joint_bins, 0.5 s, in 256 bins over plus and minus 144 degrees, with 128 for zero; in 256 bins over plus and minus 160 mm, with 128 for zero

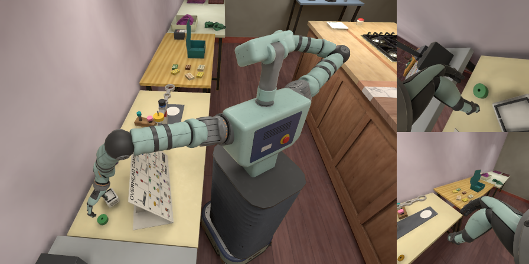R joints 74 103 -42 133 108 -65 107, 416 -221 1222, 15 56 -82, 97 -26 0, 55, tips 13 6 104, 17 73 106, 4 73 106. L joints 51 109 -108 92 87 -58 152, 167 711 867, 2 -2 -100, 55 -84 3, 65, tips 13 -1 104, 18 -78 105, 3 -79 105. Torso joints 288. Base. Camera -434 526 1762, 63 -33 -70, -47 -88 -1

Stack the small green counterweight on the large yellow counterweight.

128 128 128 128 128 128 128 173 128 128 128 128 128 128 128 128 128 124 121 127 117 134 131 126 205 128 128 128 128 128 128 128 128 128 128 128 128 128
